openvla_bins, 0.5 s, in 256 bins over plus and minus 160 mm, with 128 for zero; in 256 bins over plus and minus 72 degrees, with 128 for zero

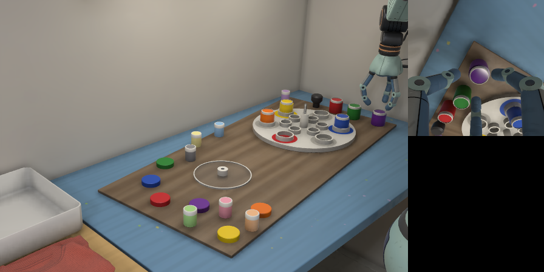R 536 -104 1594, -2 91 41, -63 31 -71, 55, tips 0 -36 146, 31 18 146, -30 18 146. Base. Camera 628, 1 -91 -41

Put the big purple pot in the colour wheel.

128 136 127 128 128 128 99 128 128 128 128 128 128 128 128 128 128 128 128
